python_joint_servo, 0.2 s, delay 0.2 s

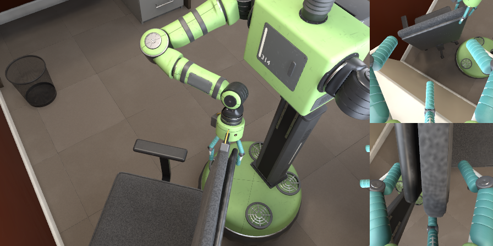R joints 73 17 -105 130 -134 78 45, 301 47 928, 22 27 -94, 94 -30 14, 86. L joints 102 127 -58 124 -36 90 -25, 234 359 1279, 50 -58 -65, -66 -73 14, 102. Torso joints 809. Camera 662 383 1856, -29 -46 -84, -84 54 -1
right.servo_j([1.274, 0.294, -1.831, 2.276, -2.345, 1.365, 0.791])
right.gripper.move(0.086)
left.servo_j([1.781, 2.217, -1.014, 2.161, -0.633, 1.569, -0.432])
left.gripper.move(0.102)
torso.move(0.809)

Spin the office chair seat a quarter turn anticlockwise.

right.servo_j([1.417, 0.765, -1.983, 2.440, -2.244, 1.027, 0.183])
right.gripper.move(0.076)
left.servo_j([1.777, 2.210, -1.014, 2.158, -0.638, 1.566, -0.430])
